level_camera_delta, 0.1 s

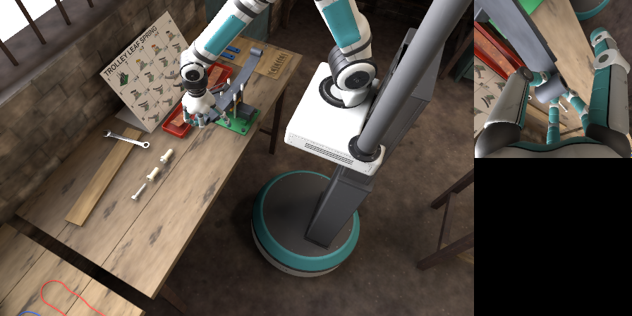R -124 874 702, 1 100 2, -47 2 -88, 20, tips 0 -20 146, 89 -29 145, 8 15 144, -8 15 144, -89 -29 145. Base. Camera 1923, 0 85 53, 100 0 0

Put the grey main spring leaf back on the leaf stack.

R500506500499500501485t500528482i500500500m499477487r501478488l500500500 B500500500
